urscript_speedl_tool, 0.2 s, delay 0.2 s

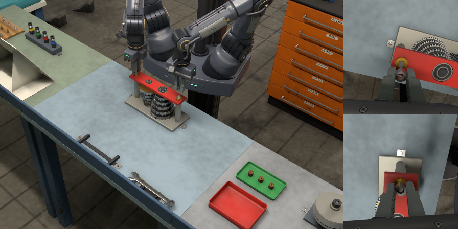R -118 1082 1452, 0 100 1, 51 -1 86, 16. L 66 1048 1295, 0 100 0, -86 0 50, 16. Base. Camera 1246, 2 68 74, 100 -3 0

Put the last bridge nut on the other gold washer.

speedl(in_tool([0.000, 0.000, 0.000, 0.00, 0.00, 0.00]), a=5) # right
rq_move(255) # right
speedl(in_tool([0.000, 0.001, 0.061, 0.00, -0.01, 0.05]), a=5) # left
rq_move(255) # left
set_base([0.000, 0.000, 0.00])
